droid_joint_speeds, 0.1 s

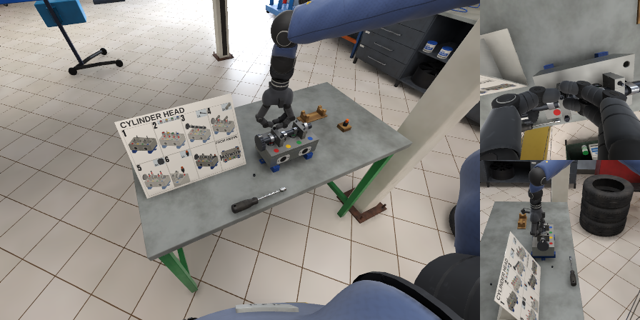R joints 114 41 -127 105 -66 12 -116, 760 -291 974, 0 1 -100, -6 -100 -1, 1, tips 0 -11 158, 15 8 160, -15 16 160. Torso joints 728. Base. Head -12 49. Camera 133 -23 1541, 64 -13 -76, -21 -98 0

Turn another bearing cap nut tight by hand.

[-0.12, 0.07, 0.19, -0.02, -0.18, -0.07, 1.52, 1.00, 0.000, 0.004, -0.010, 0.000, -0.009, -0.004, 0.000, -0.026, -0.005, 0.000, 0.000, 0.000, 0.00, 0.00, 0.00]
